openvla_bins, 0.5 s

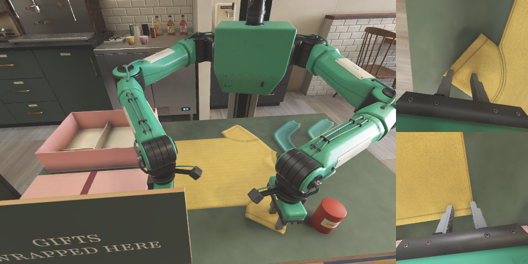R -91 214 583, 2 79 61, 7 61 -79, 33. L 223 246 536, 3 79 61, -6 -61 79, 35. Base. Camera 541, -2 -79 -61

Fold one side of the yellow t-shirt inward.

128 132 131 128 128 128 70 128 131 130 128 128 128 81 128 128 128
